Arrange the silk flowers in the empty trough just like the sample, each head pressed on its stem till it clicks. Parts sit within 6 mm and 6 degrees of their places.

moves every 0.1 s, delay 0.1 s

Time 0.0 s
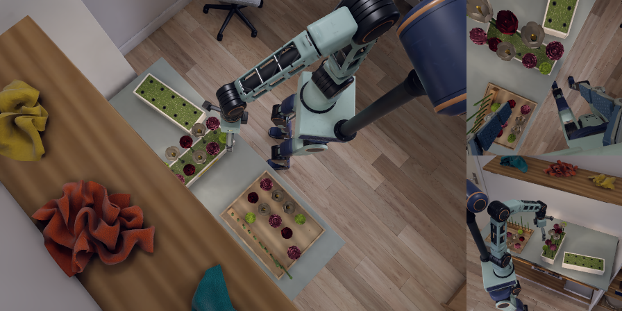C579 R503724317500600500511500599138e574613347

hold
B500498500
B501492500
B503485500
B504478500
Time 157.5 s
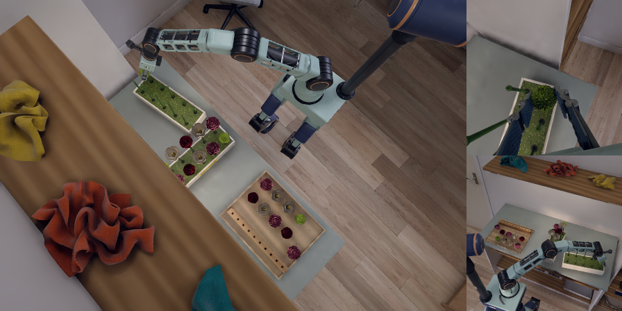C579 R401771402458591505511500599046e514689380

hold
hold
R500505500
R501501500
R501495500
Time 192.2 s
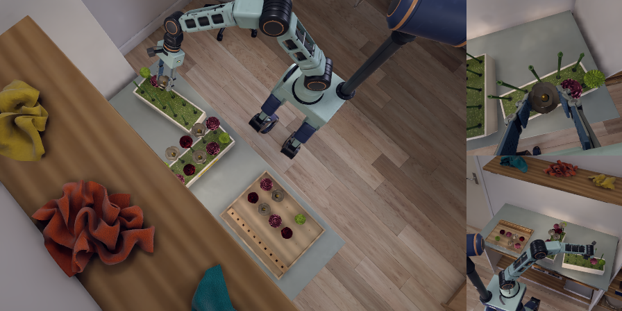C579 R429755381464587466431500572054e536665389

R500508500
hold
hold
hold
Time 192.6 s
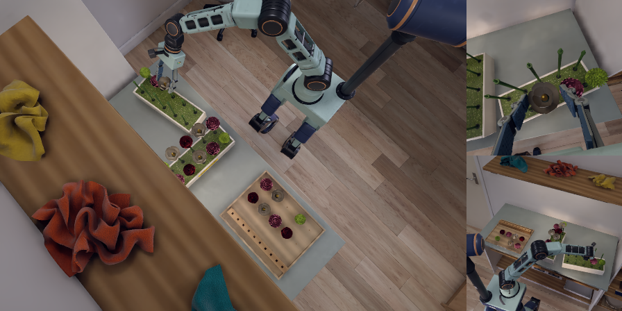C579 R429757381464587465431500572070e535666390

R500500500
hold
hold
R505494505
R511487510
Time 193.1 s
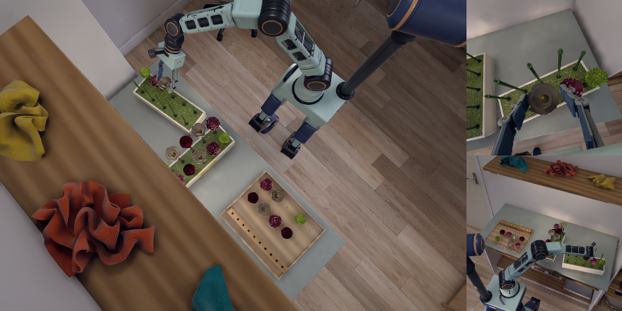C579 R429757381464587465431500572070e535666390

R517480513500498500500
R522477512500495500500
R531476504500489500500
R540475492499484501500
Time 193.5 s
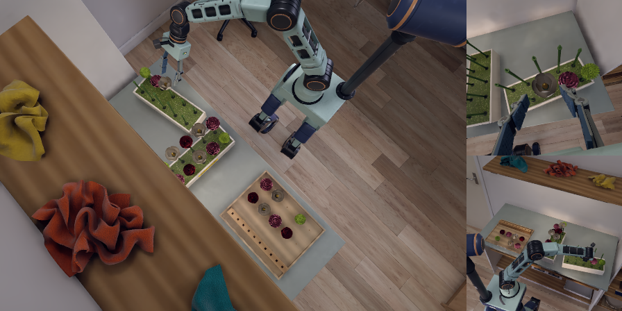C579 R438748386465586463427500569070e542661391

R543479481499483501500
R543484474499483500500
R541488468499483499500
R541491465499482499500
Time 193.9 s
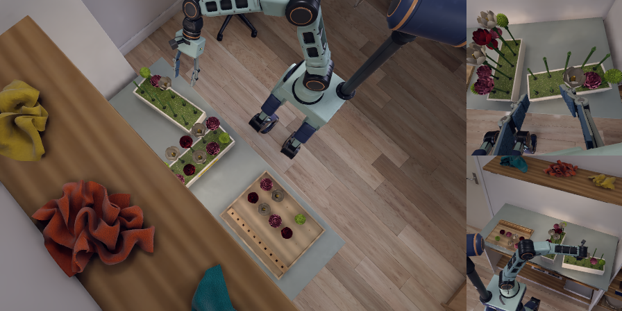C579 R456740377474585455413499548070e554654390

R539494463499482500500
R537496461499482500500
R535498459499483499500
R534501459499483499500
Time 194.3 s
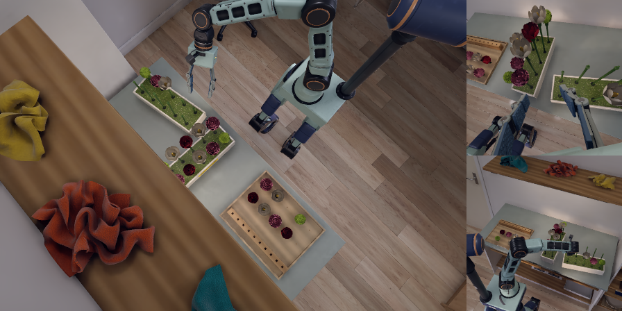C579 R471737363485585449404499527070e564650386

R533503458498483500500
R532505457498484500500
R530507458499485499500
R529509457499484499500
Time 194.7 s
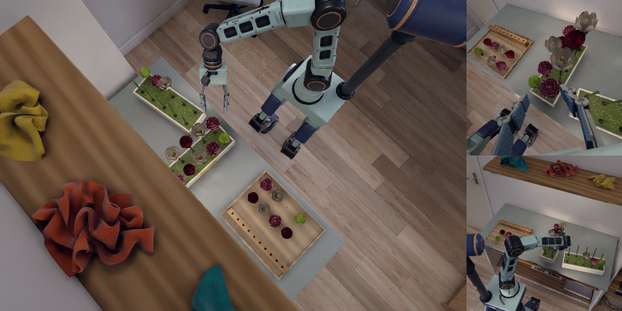C579 R487739342500584445400499500070e569649382

R528511457499485499500
R527512457498486500500
R527513457498487500500
R527514457499488499500
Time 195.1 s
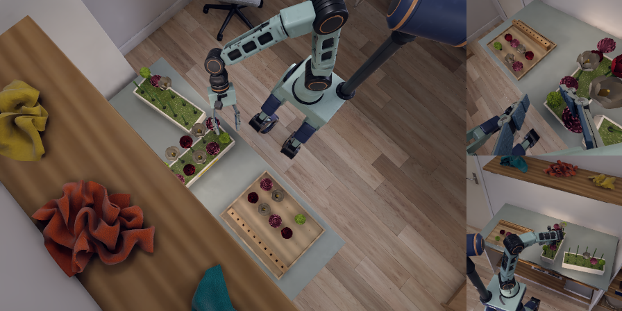C579 R499744323512583445403500477070e568649379

R526516457499489499500
R525517458499491500500
R526517457499494500500
R526517457499497500500
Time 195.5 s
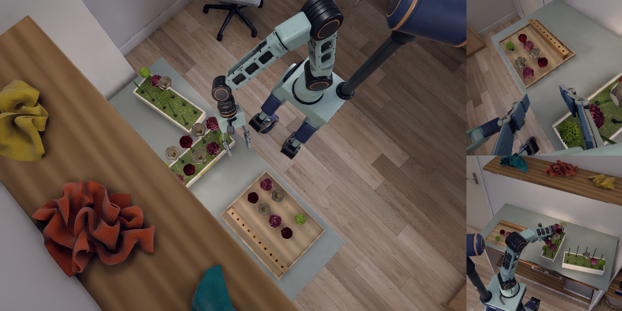C579 R511751304522582447407500462070e564650375

R525517458
R525518457
R526519457
R525518458
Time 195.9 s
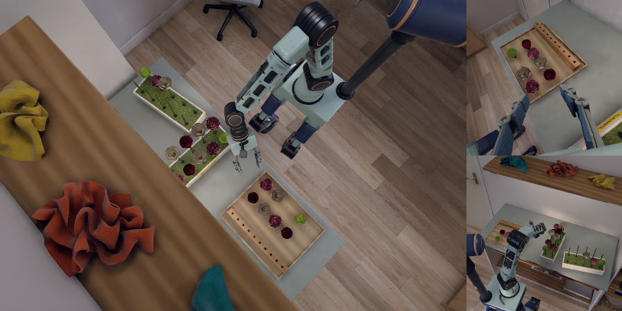C579 R522759285523582447408500461070e561652370

R525518458
R525518458
R525519458
R525520458
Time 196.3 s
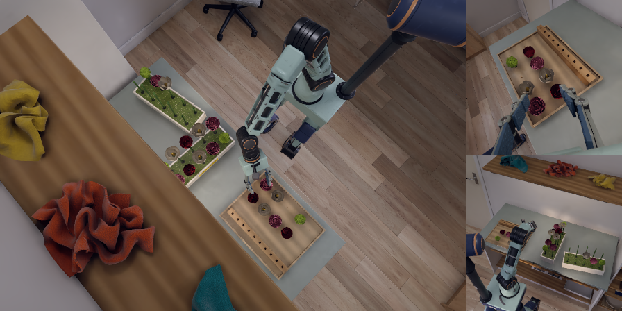C579 R531766269523582448408500461070e556655362

R524521458
R523522460
R520524463
R516524469
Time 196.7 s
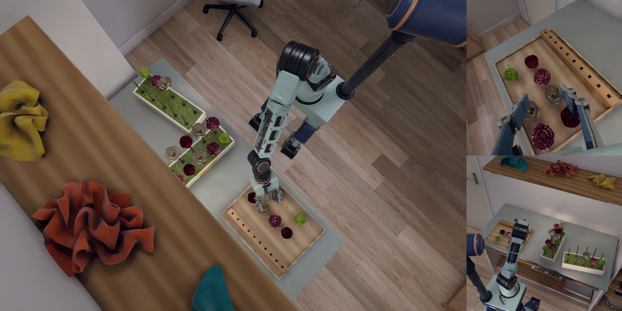C579 R543777248523582448408500460070e550661349

R510521477
R505515486
R502508494
hold
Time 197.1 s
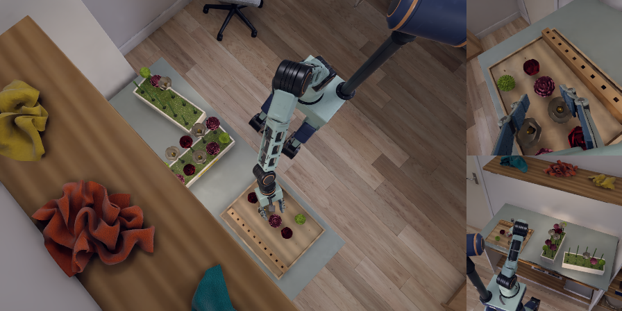C579 R547785240522582448408500461070e547668339

hold
R500500500
R500501499
R501506496
R503512492
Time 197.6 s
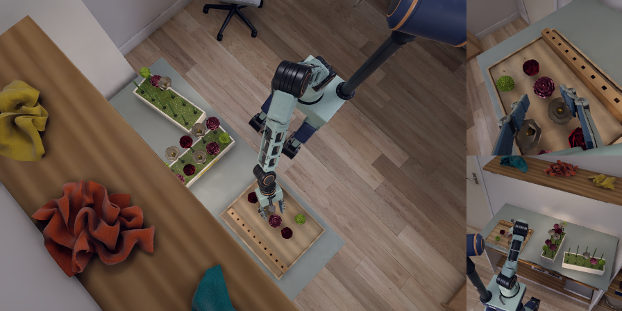C579 R547785239522582447408499461070e547668339

R505518488
R506521486
R505521486
R505518488
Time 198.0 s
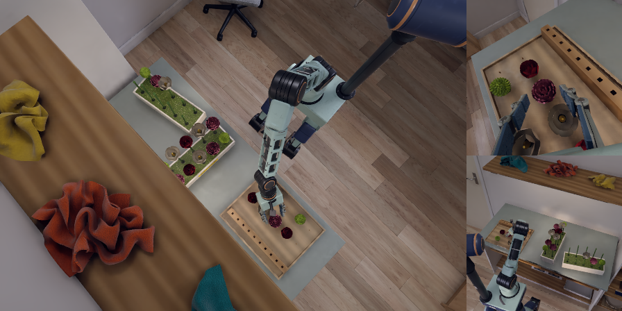C579 R549792234522582447408500461070e545674333

R504514491
R503510495
R501504497
hold
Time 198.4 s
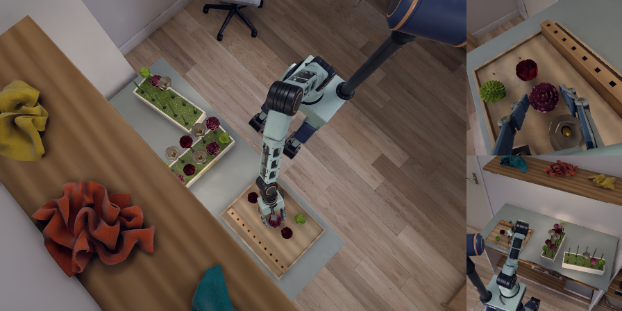C579 R551799230522582447408500461070e543679328

hold
R500500501500500499476
hold
hold
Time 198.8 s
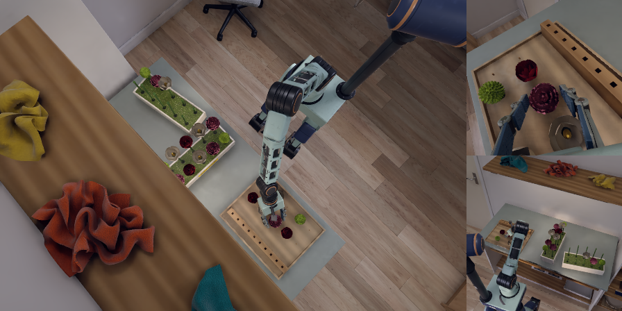C579 R551799230523582447408500461069e543679328

hold
hold
hold
hold
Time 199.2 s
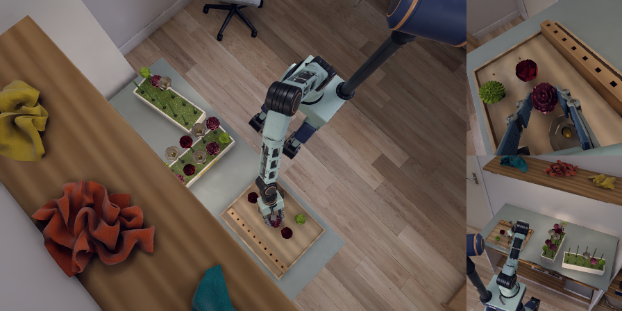C579 R551799230523582447408500461051e542679328

hold
hold
R500491499
R499480500500501500500
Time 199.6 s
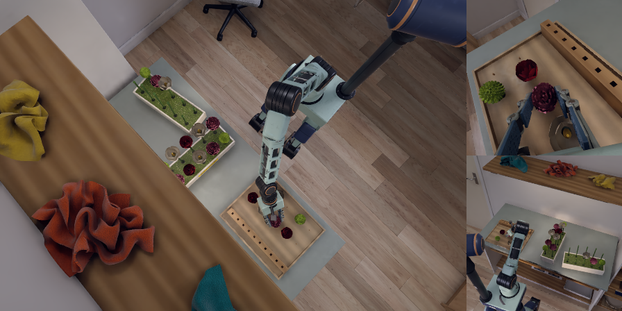C579 R551799230523582447408500461048e543679328

R494467504500505501500
R489459508500509500500
R481457513500511500500
R473461519501511500500
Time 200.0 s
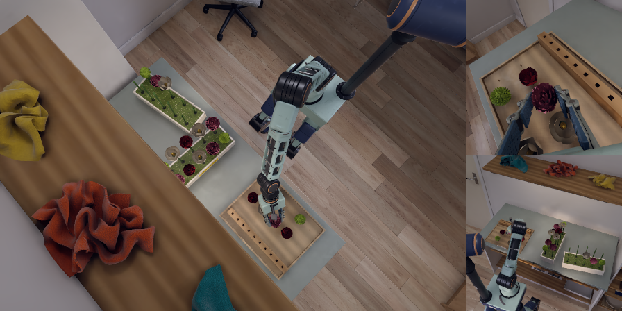C579 R549788231519582446406500466048e549670334

R469465523501511500500
R465466524500512500500
R465469525500511500500
R465471526500511500500
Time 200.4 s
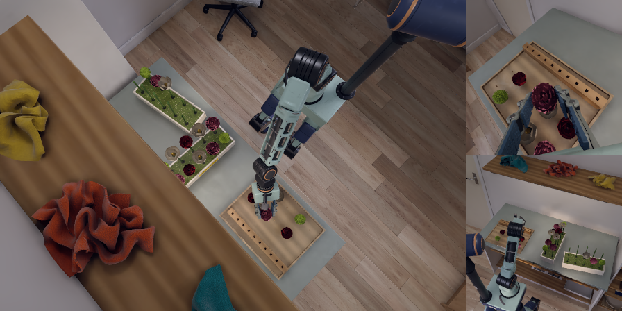C579 R535769241508582443401500485048e557659345

R464472527500511500500
R464473528500511500500
R462473528501512500500
R464474528501511500500
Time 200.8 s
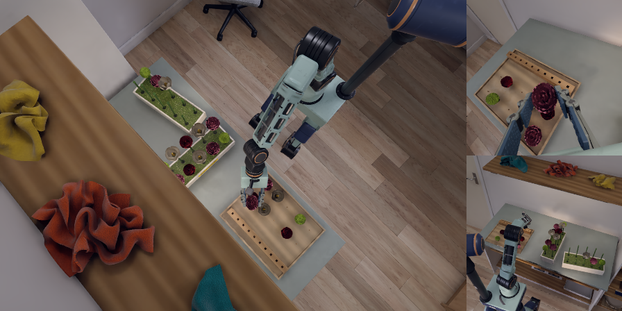C579 R520757253499581442400500502048e563654355

R463474529500512500500
R464475529500512500500
R464476530500512500500
R463476530500513500500
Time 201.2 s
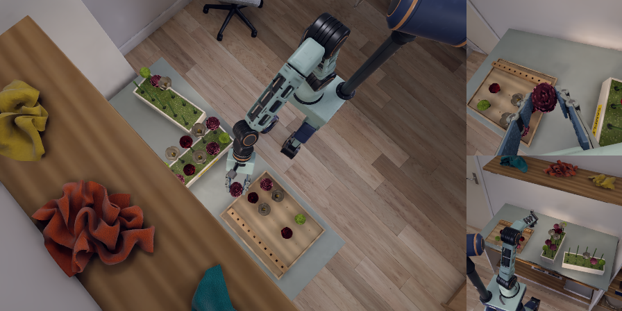C579 R504745266489582443402500520048e568650362

R463477531501513500500
R463478532501513500500
R464479532500513501500
R463479533500514501500
